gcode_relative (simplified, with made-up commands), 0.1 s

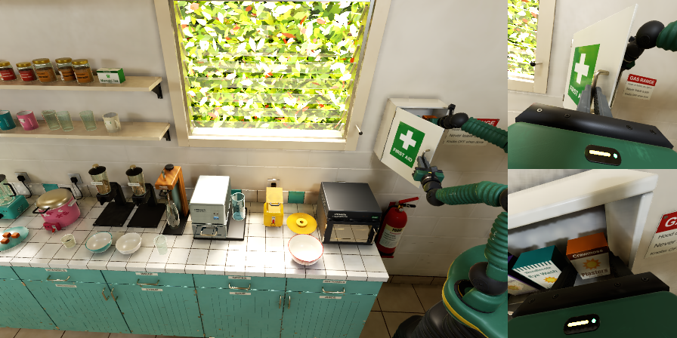R 730 -334 1573, 75 -44 -50, -51 -86 0, 64. L 544 -49 1530, 76 -64 11, -65 -76 -1, 10. Base. Camera -84 1196 2228, 74 -39 -55, -46 -89 0

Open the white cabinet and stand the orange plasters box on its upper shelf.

T1 G91 G1 X4.5 Y-1.1 Z-3.0 A0.3 B0.1 C-0.1 S60.1
T2 G91 G1 X-8.0 Y2.2 Z1.7 A-0.1 B-0.3 C-0.3 S0.0
